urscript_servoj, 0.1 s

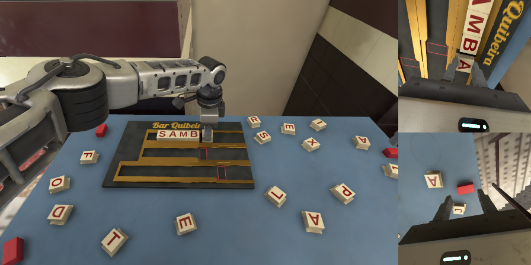R joints 70 56 -62 32 -106 87 -22, 475 -600 66, 0 0 -100, -6 -100 0, 59. L joints 85 -5 -104 46 96 -76 -40, 535 -27 40, 0 0 -100, 100 -1 0, 33. Torso joints 414. Base. Head 0 46. Camera 121 0 468, 70 0 -72, 0 -100 0
servoj([1.2302, 0.9688, -1.0783, 0.5575, -1.8492, 1.5201, -0.3863]) # right
rq_move(119) # right
servoj([1.4782, -0.0832, -1.8232, 0.8061, 1.6769, -1.3285, -0.6930]) # left
rq_move(179) # left
set_torso([0.414])
set_base([0.000, 0.000, 0.0000])
set_head([-0.0003, 0.8006])

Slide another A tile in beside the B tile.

servoj([1.4665, -0.0873, -1.8249, 0.7961, 1.6708, -1.3211, -0.6970]) # left
rq_move(204) # left
set_base([0.000, 0.000, 0.0001])
